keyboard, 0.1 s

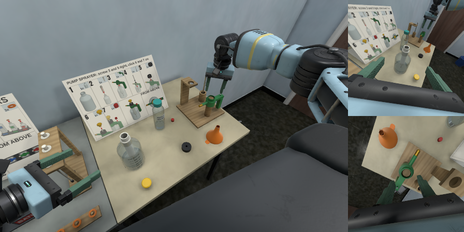R 192 444 580, -4 100 -2, -97 -3 23, 58. L -251 386 179, 49 41 77, 85 -1 -53, 110. Base. Head -24 47. Camera 1386, 0 74 68, 100 0 0

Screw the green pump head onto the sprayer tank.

R> a1 f10 s2
